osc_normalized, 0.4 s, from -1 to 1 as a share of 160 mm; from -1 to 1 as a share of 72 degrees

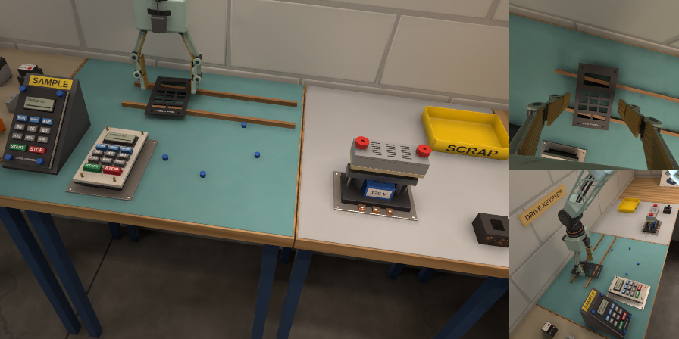R 875 -140 56, -2 0 -100, 10 -99 0, 121. Camera -35 -448 669, 71 5 -70, 13 -99 6

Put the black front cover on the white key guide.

[0.013, -0.003, -0.034, 0.000, 0.000, 0.000, -0.37]
